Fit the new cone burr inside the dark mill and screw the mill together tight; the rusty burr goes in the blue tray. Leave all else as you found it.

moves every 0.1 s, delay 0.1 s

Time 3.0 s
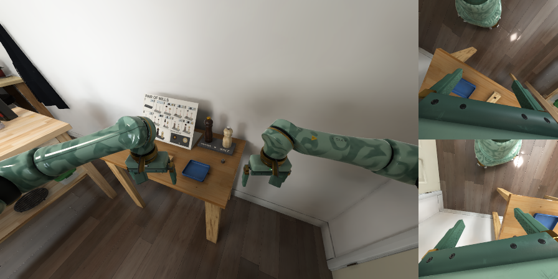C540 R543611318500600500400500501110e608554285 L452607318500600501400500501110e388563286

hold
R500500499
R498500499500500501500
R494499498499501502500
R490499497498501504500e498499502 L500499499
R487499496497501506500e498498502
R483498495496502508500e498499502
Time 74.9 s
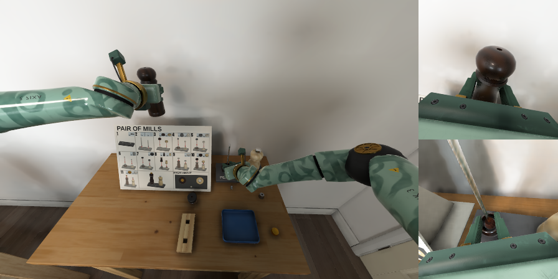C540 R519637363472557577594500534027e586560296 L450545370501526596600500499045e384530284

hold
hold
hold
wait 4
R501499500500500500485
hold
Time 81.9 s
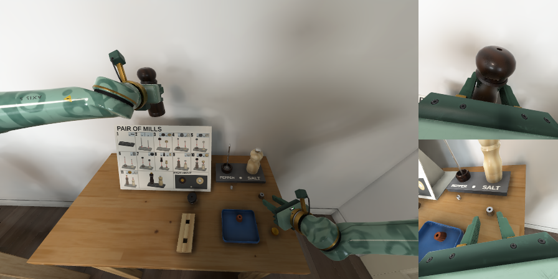C540 R559640319469558576593500538038e626559259 L450545370501526597600500499045e384530284

hold
hold
R496505508e496506505
R492511516e491512511
R491512518e490512513
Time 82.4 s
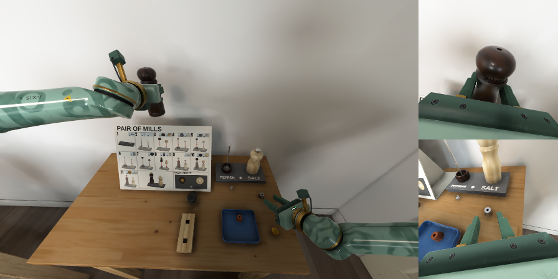C540 R559641320469557576592500538038e626560259 L450545370501526597600500499045e384530284

R493510515
R494509513
R495507512
R497504508
hold
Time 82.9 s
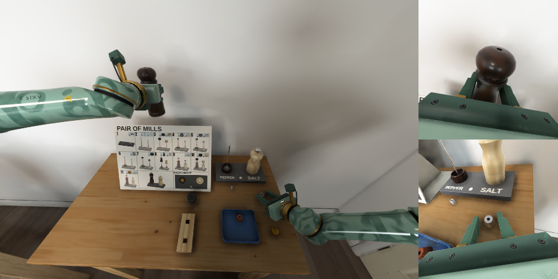C540 R555646328468557576592500538038e621565265 L450545370501526597600500499045e384530284

hold
hold
R500500499500500499474
R499500499
hold
hold
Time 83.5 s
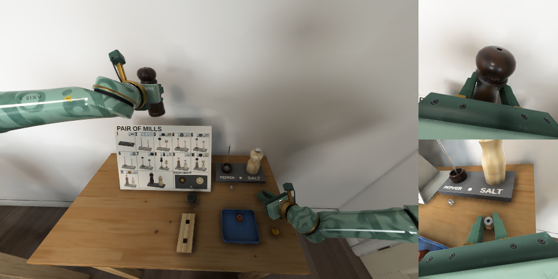C540 R555647329469558576592499538021e620566266 L450545370501526596600500499045e384530284

hold
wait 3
R500495500
R500488500
R498479501
R495472503
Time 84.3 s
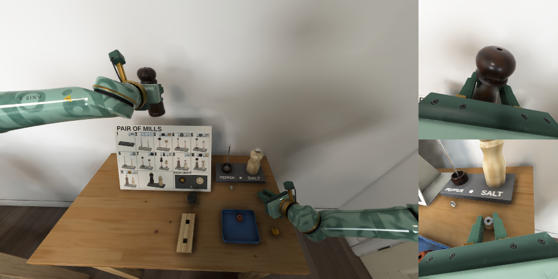C540 R554644329469558576592500538021e621564266 L450545370501526597600500499045e384530284

R487467509500501500500
R478464516500503501500
R471460522500504500500
R468457524500504500500e481481530
R466456524500504500500e477478532
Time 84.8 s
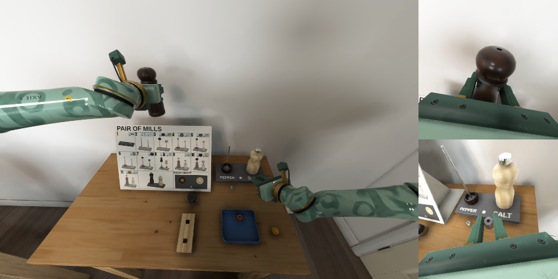C540 R544625337472558577594500534021e619557271 L450545370501526597600500499045e384530284

R466455525501504500500e474478531
R467455524500504500500
R468456524500504500500
R471462521500504500500
R477470516
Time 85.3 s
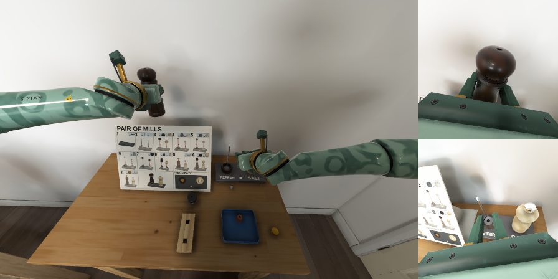C540 R527602350477558578596500528021e606545287 L450545370501526596600500500045e384530284

R486481509501502500500
R495491503
hold
hold
hold
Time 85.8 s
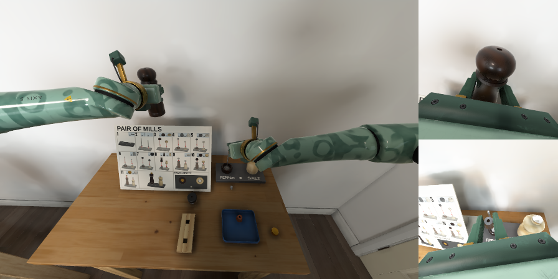C540 R522595353479557579597500525021e599540292 L450545370501526596600500499045e384530284

R497502509
R494504519
R493505523
R494504520
R497501511
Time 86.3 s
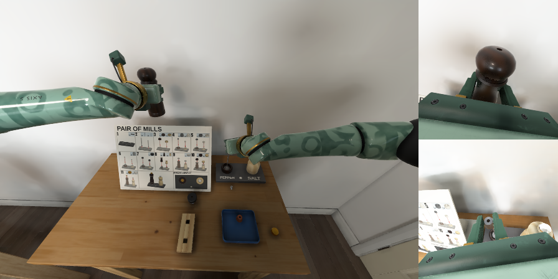C540 R520597361479557579597500525021e596541294 L450545370501526596600500499045e385530284

R499499503
hold
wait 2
R500501499
hold
R501503500
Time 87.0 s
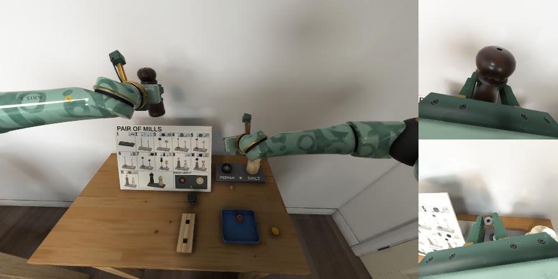C540 R519598363479557579597500525021e594542295 L450545370501526596600500499045e384530284

R500504500499500500500
R500505499
R500504499
hold
hold
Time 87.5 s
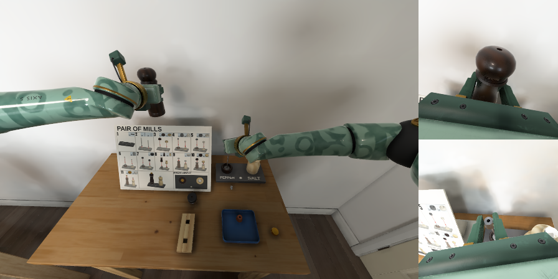C540 R519600363479558579597500525021e594543295 L450545370501526596600500499045e384530284

R500500499
hold
R500502499
R500516499
R500531500
R501541500
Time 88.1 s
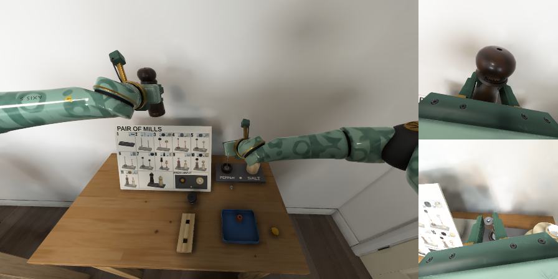C540 R519605363479558579597500525021e593545295 L450545370501526596600500499045e384530284

R500544499
R500545498501499500500e491528500
R500544498
R500540499
R500533499
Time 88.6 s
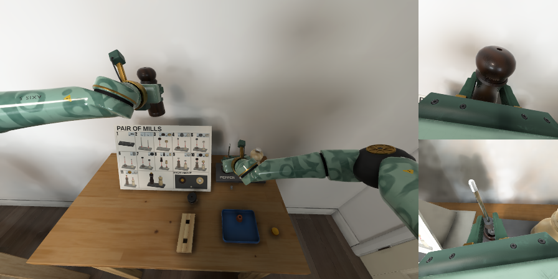C540 R519628363479558579597500526021e589560295 L450545370501526597600500499045e384530284

R500523499
R500514499
R501506499
hold
R500500499
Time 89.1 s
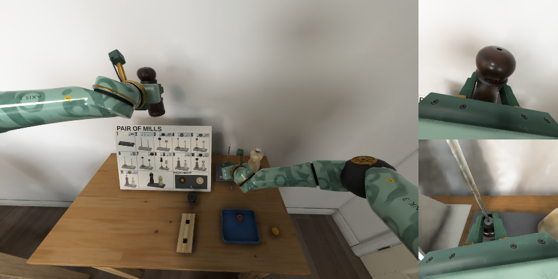C540 R519638363479557579597500526021e586567294 L450545370501526597600500499045e384530284

hold
R500500499500500500510
hold
hold
hold
R500499498
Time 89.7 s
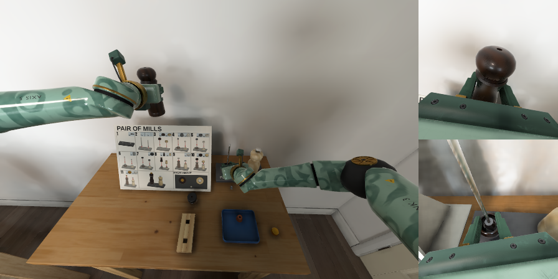C540 R519638363479557579597500526031e586567294 L450545370501526596600500499045e384530284

R502494492
R505490485
R506488477
R506492471500501500500
R505498468500506500500
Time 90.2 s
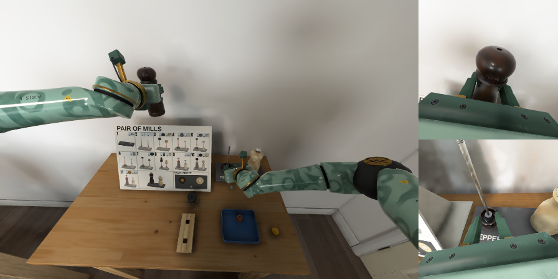C540 R521634355479557579597500526031e591566292 L450545370501526597600500499045e384530284

R503505465500511500500e500518492
R502511459500516500500e492530490
R501515454500520500500e486540486
R501514458501518500500
R500511468501514500500
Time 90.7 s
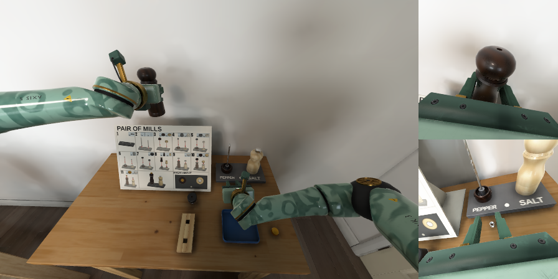C540 R523639335499558581600500501031e591578287 L450545370501526596600500499045e384530284

R499506482500508500500
R500502494
hold
hold
hold
hold
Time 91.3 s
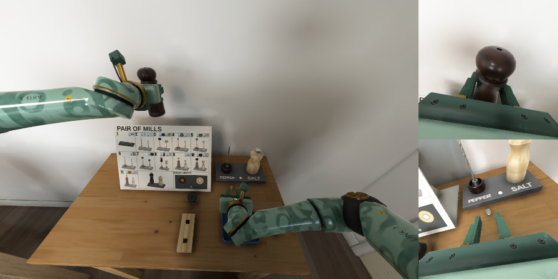C540 R523641329507558581600500491031e588587282 L450545370501526597600500499045e384530284

hold
R499501499
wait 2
R500499500
hold
R501502504
R502507512
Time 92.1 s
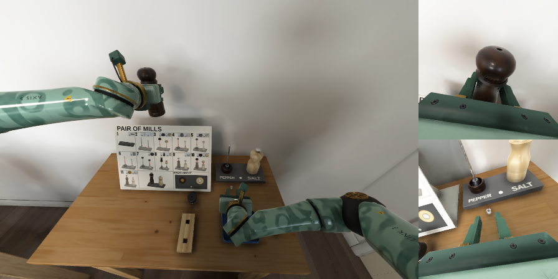C540 R522641329507558581600500491031e587587282 L450545370501526597600500499045e384530284

R502509516
R501509516
R501509514
R501508513
R501505510
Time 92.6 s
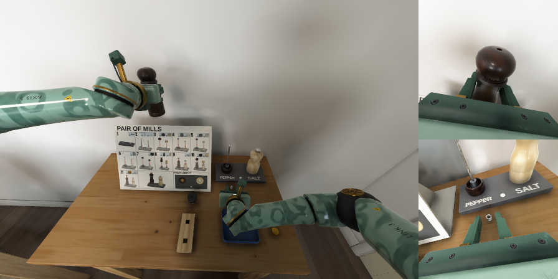C540 R523646336507558581600500491031e585586284 L450545370501526596600500499045e384530284

hold
hold
hold
hold
R500500500500500500478
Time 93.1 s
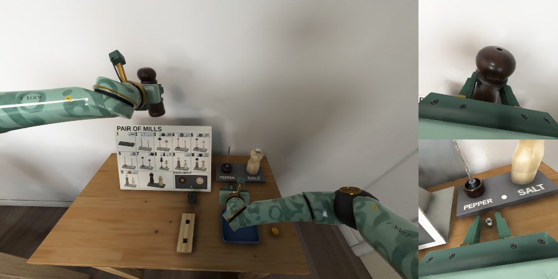C540 R523647339507558581600500491031e585585285 L450545370501526597600500499045e384530284

hold
hold
hold
R500498499
R500492499500500500497
R500483500e504492504
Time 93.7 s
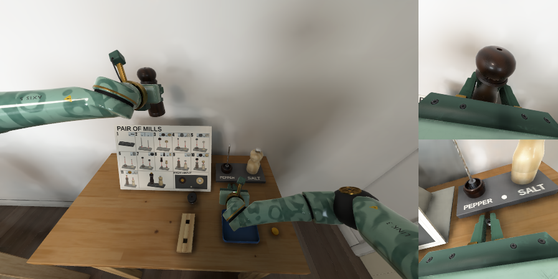C540 R523647339507558581600500491011e585585285 L450545370501526596600500499045e384530284

R500472503500498500500e508485507
R500462506500496500500e512479508
R499454511500493500500e516471508
R498448515500490500500e518464509
R498447517500488500500e519460508
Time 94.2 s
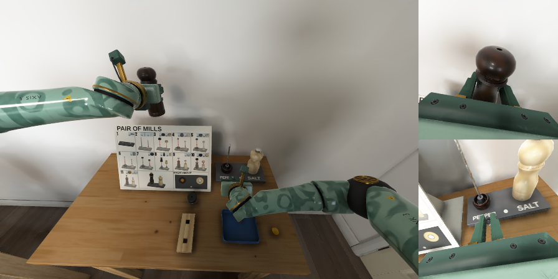C540 R523631341502558582600500497011e590576288 L450545370501526597600500499045e384530284

R498447517500488500500e519459505
R498448517500488500500e517460502
R498450515500489500500e516463500
R499460512500491500500e512470499
R499471508500493500500
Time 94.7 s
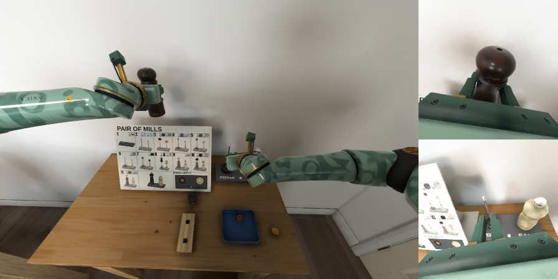C540 R522604350484558580598500519011e599555291 L450545370501526597600500499045e384530284

R500484505
R500494501
hold
hold
R498502510
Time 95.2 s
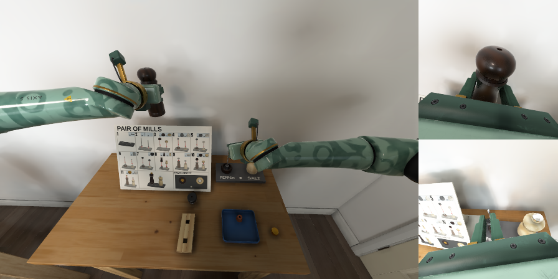C540 R522596353480558579597500525011e601549290 L450545370501526596600500499045e384530284

R495504520
R493505524
R494504521501499500500
R496502512
hold
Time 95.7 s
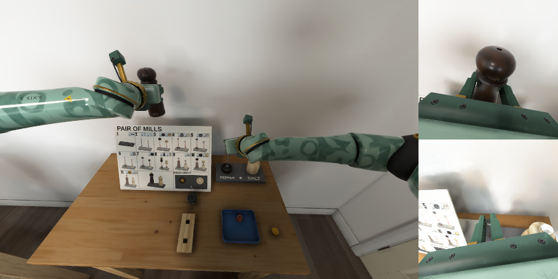C540 R519598362479557579597500526011e597550293 L450545370501526596600500499045e385530284

hold
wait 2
R500500500
R501501500
R501503499
R500504499
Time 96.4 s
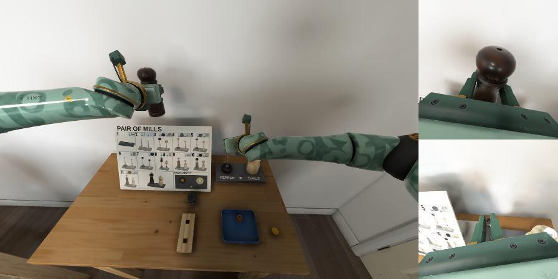C540 R519598363479557579597500526011e596551293 L450545370501526596600500499045e384530284

R500505500
R500505500
hold
hold
hold
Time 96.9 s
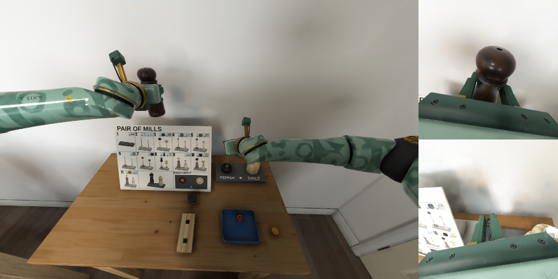C540 R519601363479557579597500526011e596552293 L450545370501526596600500499045e384530284

R500499499
hold
R500499499
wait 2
R500514499
R500530499
R500540499
R501541499
